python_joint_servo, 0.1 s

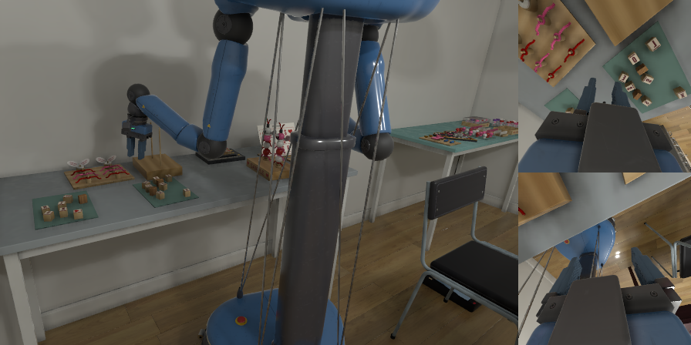R joints 0 -35 142 0 -107 0, 219 -216 93, 0 0 -100, 0 -100 0, 94. L joints 47 4 116 1 -113 -81, 346 499 128, 11 10 -99, -55 -82 -14, 32. Torso joints 692. Base. Camera -927 495 512, 88 -34 -34, -34 -94 6
right.servo_j([0.004, -0.603, 2.477, 0.003, -1.872, -0.003])
right.gripper.move(0.094)
left.servo_j([0.824, 0.078, 2.032, 0.015, -1.965, -1.414])
left.gripper.move(0.032)
torso.move(0.692)
base.move(0.000, 0.000, 0.000)

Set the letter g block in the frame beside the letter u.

right.servo_j([0.002, -0.603, 2.478, 0.002, -1.873, -0.001])
left.servo_j([0.980, 0.185, 1.880, 0.001, -1.958, -1.442])
